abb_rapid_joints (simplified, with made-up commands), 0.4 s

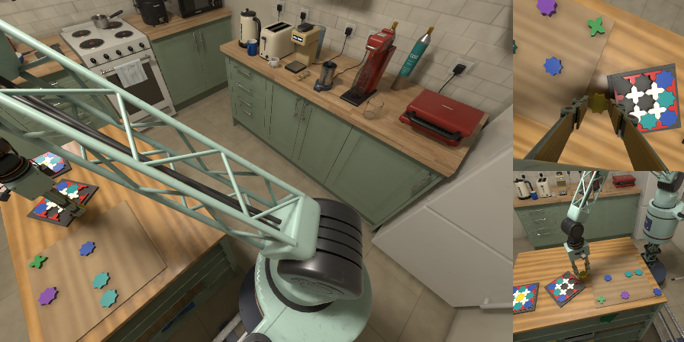R joints -31 56 85 1 40 -75, 793 454 79, -2 -1 -100, 96 27 -2, 51. Torso joints 262. Base. Camera 33 160 821, 43 -40 -81, -68 -73 0
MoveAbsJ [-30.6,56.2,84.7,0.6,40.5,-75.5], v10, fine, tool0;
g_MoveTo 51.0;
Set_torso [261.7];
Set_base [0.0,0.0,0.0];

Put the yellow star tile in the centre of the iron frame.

MoveAbsJ [-29.6,62.8,68.2,0.7,48.8,-73.2], v300, fine, tool0;
g_MoveTo 40.3;
